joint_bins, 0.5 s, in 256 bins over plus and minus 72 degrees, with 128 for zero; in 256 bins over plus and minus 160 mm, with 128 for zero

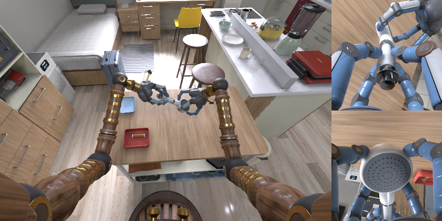R joints 22 23 -26 94 46 -98 -120, 721 -101 117, 16 59 -80, -76 59 29, 87, tips 0 -55 178, 55 -3 178, 2 52 177, -52 -1 178. L joints 22 25 -27 96 65 -94 125, 706 28 202, 10 -81 -57, 14 -56 82, 29, tips 0 24 177, 24 -1 176, -2 -24 177, -24 1 177. Torso joints 404. Base. Head 2 53. Camera 112 2 861, 60 2 -80, 3 -100 0

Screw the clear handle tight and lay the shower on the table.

128 128 128 128 128 128 128 94 128 128 128 128 128 128 128 128 128 128 128 128 133 129 121 128 130 131 38 18 128 128 128 128 128 129 128 128 129 128 127 128 128 128 128 128 128 128
